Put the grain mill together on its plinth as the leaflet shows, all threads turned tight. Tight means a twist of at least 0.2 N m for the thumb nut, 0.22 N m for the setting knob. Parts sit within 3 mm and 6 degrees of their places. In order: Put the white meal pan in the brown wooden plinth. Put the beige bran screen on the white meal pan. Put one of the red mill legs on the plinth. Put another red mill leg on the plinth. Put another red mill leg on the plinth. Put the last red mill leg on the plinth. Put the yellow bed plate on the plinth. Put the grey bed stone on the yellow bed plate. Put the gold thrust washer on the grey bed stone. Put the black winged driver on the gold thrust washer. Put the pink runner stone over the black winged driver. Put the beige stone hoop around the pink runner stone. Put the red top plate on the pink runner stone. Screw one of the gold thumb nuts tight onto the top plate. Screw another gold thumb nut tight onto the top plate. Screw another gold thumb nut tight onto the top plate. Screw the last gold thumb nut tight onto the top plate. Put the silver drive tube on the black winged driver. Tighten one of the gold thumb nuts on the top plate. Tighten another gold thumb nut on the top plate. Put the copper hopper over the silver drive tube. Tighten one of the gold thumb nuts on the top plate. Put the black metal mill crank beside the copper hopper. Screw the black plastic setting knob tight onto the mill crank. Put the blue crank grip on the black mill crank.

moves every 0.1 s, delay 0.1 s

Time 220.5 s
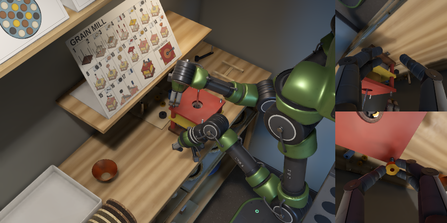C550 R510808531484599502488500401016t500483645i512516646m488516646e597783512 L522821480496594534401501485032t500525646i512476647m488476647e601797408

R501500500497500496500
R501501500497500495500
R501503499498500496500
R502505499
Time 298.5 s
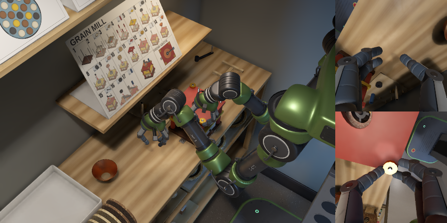C550 R538815508496600501596504471018t500480643i512521646m488508644e623815509 L490821488500600500400500498033t500526646i512475647m488476647e562814443

R503498502500525501500i500474488m500483492
R503498501501525501500
R503498502501526500500t500528486i500479491
R503498501501526500500i500484493m500482491
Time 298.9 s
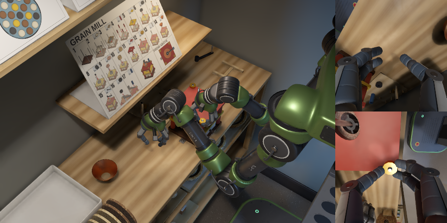C550 R537815508496600502584505446014t500480643i512515644m488509645e621814508 L490821488500600500400500498033t500526646i512475647m488476647e562814443

R503498501500526500500
R503498501501526500500
R503498501501522500500
R504498502501517500500
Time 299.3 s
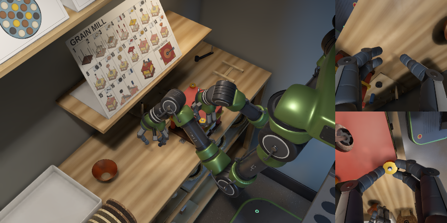C550 R537814508497600503565505424013t500481643i512515644m488507644e618813506 L490821488500600500400500498033t500526646i512475647m488476647e562814443

R505498502500513500500i500483492m500486493
R506498502500511500500
R506498501500510500500
R506498501500510500500
